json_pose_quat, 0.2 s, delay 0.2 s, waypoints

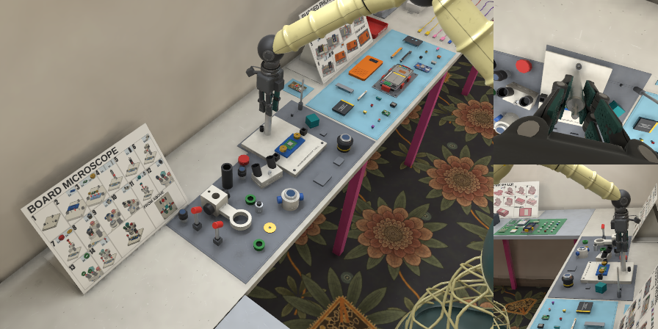R 850 -465 147, 0 2 -100, -50 -87 -1, 22. Camera 677 793 1204, 13 -67 -73, -98 -20 0
{"arm": {"position": [0.850, -0.465, 0.147], "rotation": [0.007, -0.966, 0.259, 0.004], "gripper": 0.022}}

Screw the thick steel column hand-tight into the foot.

{"arm": {"position": [0.850, -0.465, 0.146], "rotation": [-0.004, -0.739, 0.674, 0.005], "gripper": 0.012}}
